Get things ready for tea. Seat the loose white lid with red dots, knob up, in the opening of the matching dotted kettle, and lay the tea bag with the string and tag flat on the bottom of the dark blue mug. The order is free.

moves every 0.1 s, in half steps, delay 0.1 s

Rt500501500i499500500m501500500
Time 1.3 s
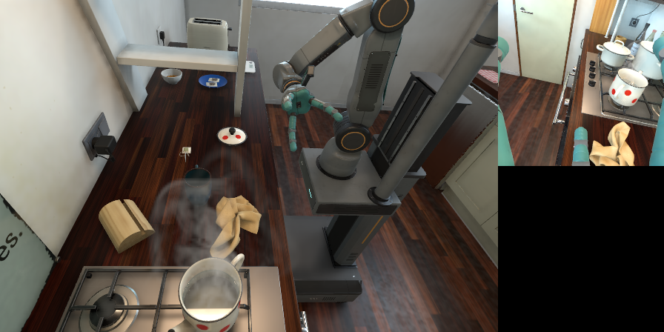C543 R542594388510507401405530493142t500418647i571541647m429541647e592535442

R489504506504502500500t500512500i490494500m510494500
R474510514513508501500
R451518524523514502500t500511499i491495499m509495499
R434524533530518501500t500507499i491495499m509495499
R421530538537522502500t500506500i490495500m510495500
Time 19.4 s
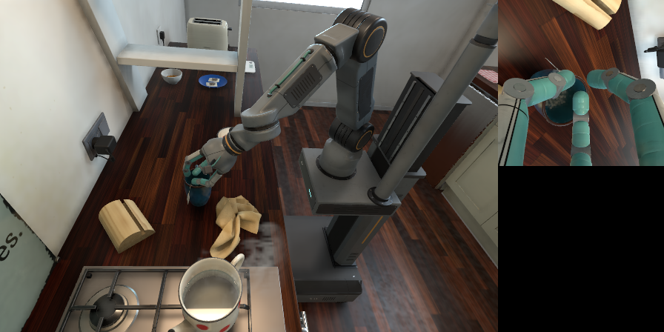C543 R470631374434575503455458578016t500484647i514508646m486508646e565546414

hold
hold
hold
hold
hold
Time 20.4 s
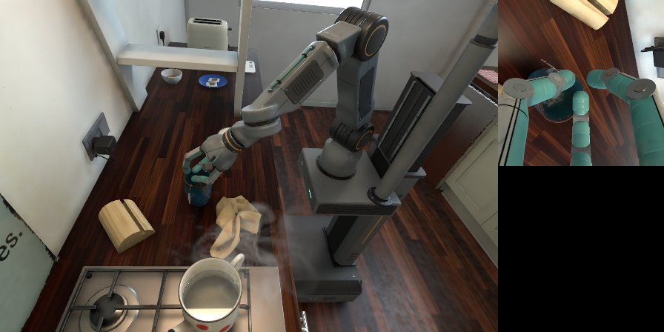C543 R470630374434575503455458578016t500484647i514508646m486508646e566545414

hold
hold
hold
hold
hold
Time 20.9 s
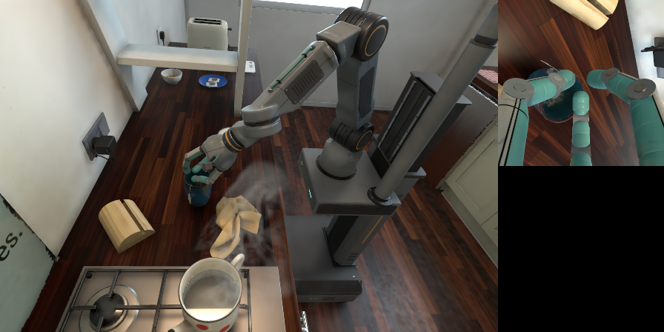C543 R470630374434575503455458578016t500484647i514508646m486508646e566545414

hold
hold
hold
hold
R500498504t500498500i501501500m499501500
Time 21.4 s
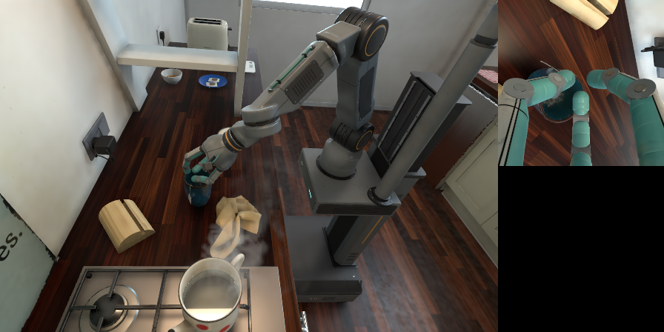C543 R470630374434575503455458578016t500484647i514508646m486508646e566545414

R507500519t500488500i511506500m490506500
R514502537499500497500
R523506564
R530510582498500495500
R532510592498500495500
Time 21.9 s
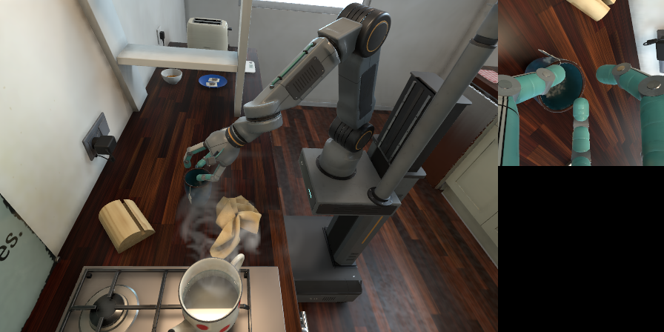C543 R472630381435576502454459579038t500473647i524513646m477513646e568544417

R533510590498500495500
R526508576498500495500
R521506558
R513502535499500497500
hold
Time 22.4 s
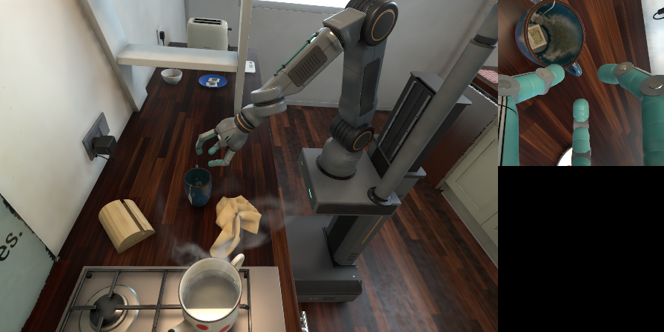C543 R477632397438578501453461579040t500472647i524514646m476514646e574540426

R502500505
hold
hold
hold
R507500519
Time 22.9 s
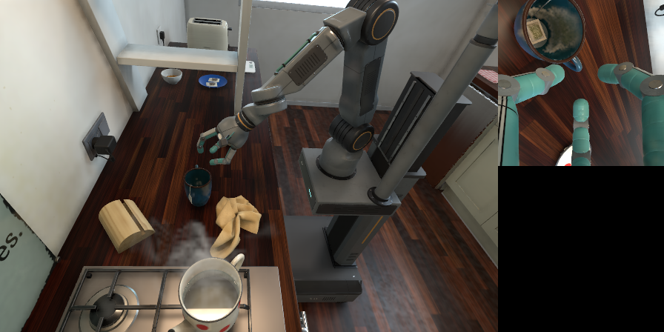C543 R478633399438579501452462579040t500472647i524514646m476514646e575539427

R515504540499500497500
R523506568
R530510587498498495500
R535512600498498495500
R537512605496498494500
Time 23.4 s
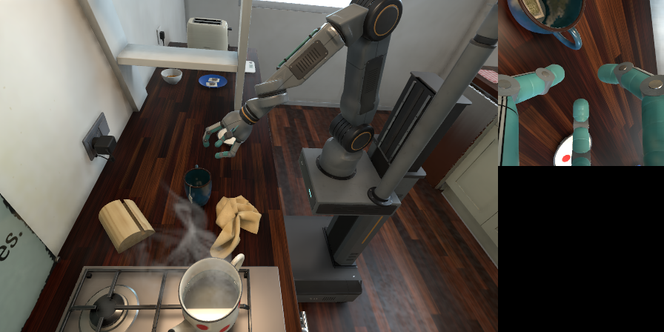C543 R481634408439579500451463579040t500472647i525514646m476514646e578538431

R536512603498500495500
R534510597498500495500
R532510592498500495500
R530508587498500495500
R528508582500500496500
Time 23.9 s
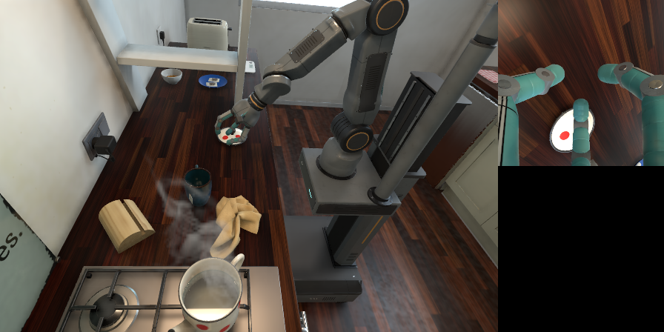C543 R490637431443582497449467579040t500472647i525514646m476514646e585536438

R525508578500500496500
R526512581501500494500
R528514586499498493500
R529518593499498493500
R531524600498498495500
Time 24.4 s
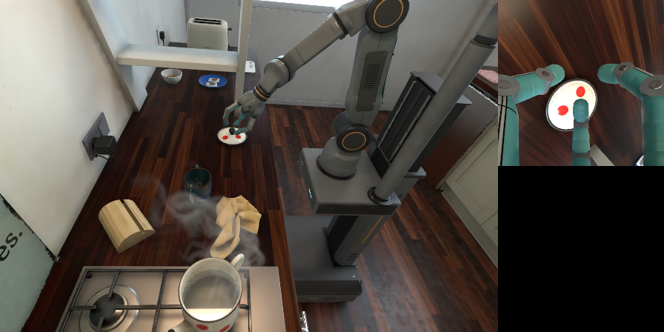C543 R496640448447584496447470579040t500472647i525514646m476514646e588536442

R529532604499500493500
R524540604499498493500
R516550594499498493500
R505556579499498493500
R495556553499500493500
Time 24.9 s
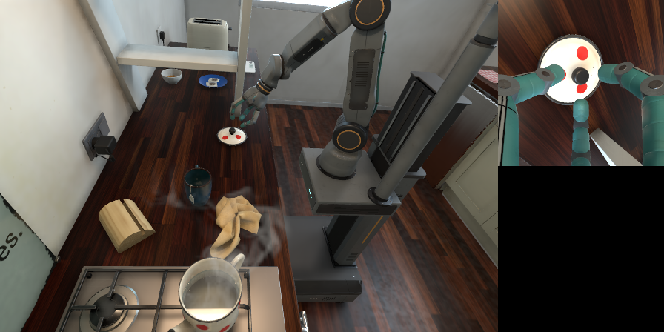C543 R501648469451587494445474579040t500472647i525514646m476514646e583537449

R488548530
R490530513500500496500
R496514505
hold
hold
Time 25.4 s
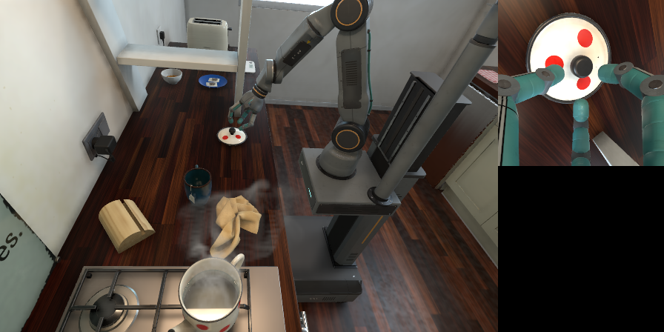C543 R499655475454588493444477579040t500472647i525514646m476514646e573540456

hold
hold
hold
hold
R498500499
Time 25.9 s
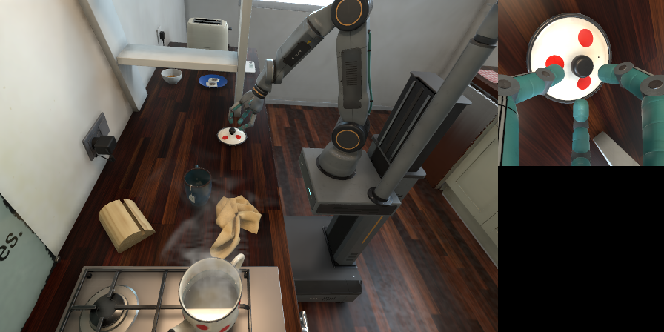C543 R499655475454588493444477579040t500472647i525514646m476514646e573540456

hold
hold
hold
hold
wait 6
R495514497
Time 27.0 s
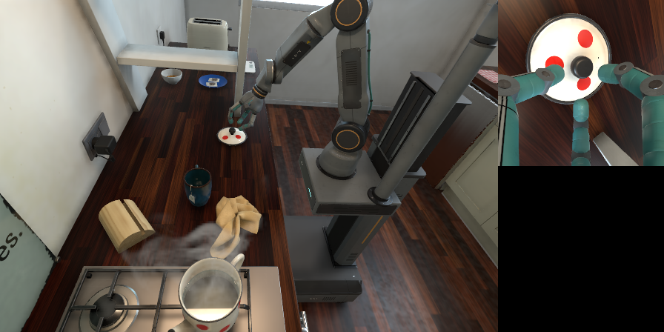C543 R499656475454588493444477579040t500472647i525514646m476514646e573540456

R489528495
R485536495
R484534497
R486530498
R487526499
